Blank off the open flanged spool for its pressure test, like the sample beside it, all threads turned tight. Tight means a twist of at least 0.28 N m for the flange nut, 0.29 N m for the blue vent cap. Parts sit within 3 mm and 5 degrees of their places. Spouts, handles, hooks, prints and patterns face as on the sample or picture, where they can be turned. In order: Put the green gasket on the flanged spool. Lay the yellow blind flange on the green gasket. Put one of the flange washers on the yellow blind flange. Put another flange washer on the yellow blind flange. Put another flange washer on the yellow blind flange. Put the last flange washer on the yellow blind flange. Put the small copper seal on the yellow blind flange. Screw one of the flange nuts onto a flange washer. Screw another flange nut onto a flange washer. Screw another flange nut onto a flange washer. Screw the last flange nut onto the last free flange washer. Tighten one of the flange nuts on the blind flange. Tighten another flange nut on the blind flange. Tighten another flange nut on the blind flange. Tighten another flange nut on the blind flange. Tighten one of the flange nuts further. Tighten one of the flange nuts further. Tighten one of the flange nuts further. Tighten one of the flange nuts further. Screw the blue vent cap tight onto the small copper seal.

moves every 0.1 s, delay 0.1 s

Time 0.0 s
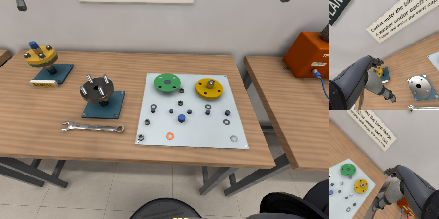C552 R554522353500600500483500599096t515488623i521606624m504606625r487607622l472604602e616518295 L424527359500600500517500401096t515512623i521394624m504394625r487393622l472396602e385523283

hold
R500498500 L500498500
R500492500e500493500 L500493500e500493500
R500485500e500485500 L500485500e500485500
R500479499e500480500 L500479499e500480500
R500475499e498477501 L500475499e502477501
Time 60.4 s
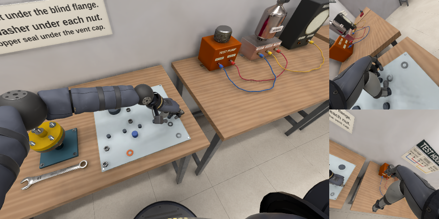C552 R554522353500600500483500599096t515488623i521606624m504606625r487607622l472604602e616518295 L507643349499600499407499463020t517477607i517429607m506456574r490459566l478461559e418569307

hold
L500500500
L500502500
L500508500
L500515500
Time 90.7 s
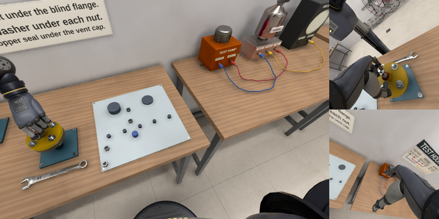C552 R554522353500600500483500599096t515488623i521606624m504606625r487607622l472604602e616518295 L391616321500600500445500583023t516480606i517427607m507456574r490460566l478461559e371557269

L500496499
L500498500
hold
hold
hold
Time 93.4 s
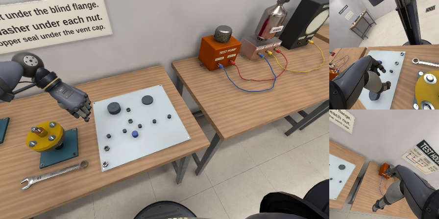C552 R554522353500600500483500599096t515488623i521606624m504606625r487607622l472604602e616518295 L424617336500600499406500534017t515476624i516432625m507456574r490460566l478461559e375560276

L531513514501483500500t501484496i502514496m500500499r500500499l500500499e505504506
L531513513501483500500t500506502i499493502m500500502r500500501l500500501e506502508
L530514513501482500500t500506502i499493502
L530515513501482499500
L529516513500482499500
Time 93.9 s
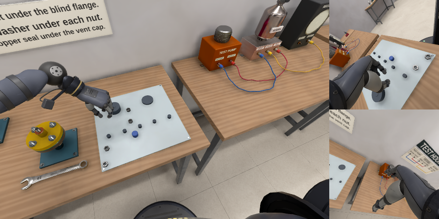C552 R554522353500600500483500599096t515488623i521606624m504606625r487607622l472604602e616518295 L441625344500600500400500501011t515472624i516435625m506456574r490460566l479461559e378563280

L529517513500483500500
L529518512501483500500
L528519512501483500500
L523519510501484500500e510502510
L516519507501487500500
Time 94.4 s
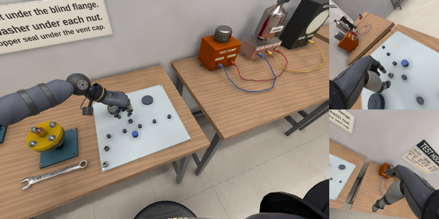C552 R554522353500600500483500599096t515488623i521606624m504606625r487607622l472604602e616518295 L457635351500600500405500468014t515474625i516433625m506456575r490460566l479461559e384567286

L508511503500492500500
hold
L500499500501500500500
hold
L499501500
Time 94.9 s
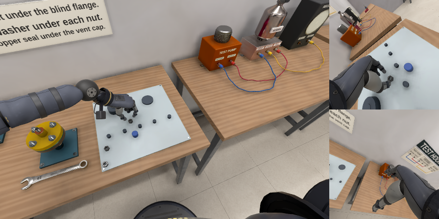C552 R554522353500600500483500599096t515488623i521606624m504606625r487607622l472604602e616518295 L461639352500600500409500459015t515474625i516433625m506456575r490460566l479461559e387568288

L499507500
L500512500500499500500
L501513500
L500512500
L500508500
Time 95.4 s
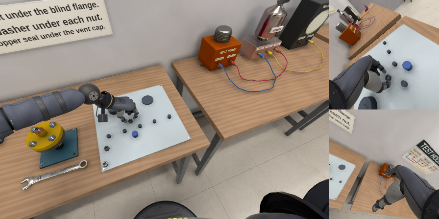C552 R554522353500600500483500599096t515488623i521606624m504606625r487607622l472604602e616518295 L460644352500600500409500459015t515474625i516433625m506456575r490460566l479461559e388570288

L500504500
hold
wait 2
Lt500492500i500505500
L500500500
Lt500493500i500505500
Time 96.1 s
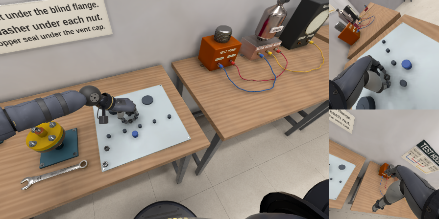C552 R554522353500600500483500599096t515488623i521606624m504606625r487607622l472604602e616518295 L460645352500600500409500459013t515473625i516434626m506456575r490460566l479461559e388572288

Lt500496500i500503500
Lt500495498i500506498m500500499
Lt500490497i501510497m500500497r500500497l500499498
Lt501486495i502513495l501500497
Li502512496m500500497r500500497l501500497
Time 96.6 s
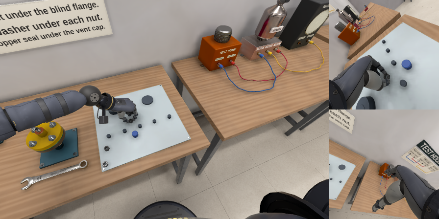C552 R554522353500600500483500599096t515488623i521606624m504606625r487607622l472604602e616518295 L460645352500600500409500459006t515467625i515438625m506456573r490460565l479461559e388572288

Li502513496m500500497r500500497l501499498
Lm500500497r500500497l500500498
Lm500500497r500500497l500500498
hold
Lm500500497r500499497l500499498
